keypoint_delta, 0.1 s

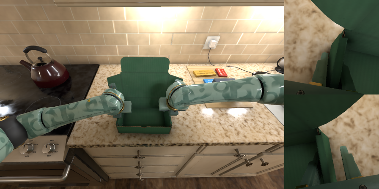R 127 473 359, 2 91 42, 100 -1 -1, 32. L -100 491 369, 3 87 49, 100 -2 -2, 15. Base. Head 0 46. Camera 512, 0 72 70, 100 0 0

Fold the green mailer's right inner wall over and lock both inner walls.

R500500502504501499495501500 L500501502499500501499500501 B500500500
